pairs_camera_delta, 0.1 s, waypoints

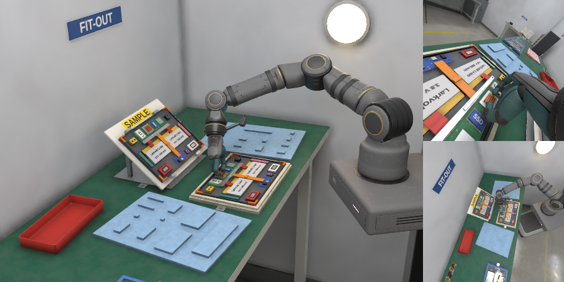R 29 97 1587, 20 92 34, -33 39 -86, 10, tips 14 23 91, 15 54 92, 5 37 53. Base. Camera 764, -3 -91 -41

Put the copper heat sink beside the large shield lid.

position x=+0 y=-6 z=-3 rotation rx=+0.1 ry=+0.1 rz=+0.9 grip=+4 thumb thumb_x=+0 thumb_y=-2 thumb_z=+0 index index_x=+0 index_y=+4 index_z=+0 middle middle_x=+0 middle_y=+0 middle_z=+1 | base forward=+0 left=+0 turn_left=+0.0
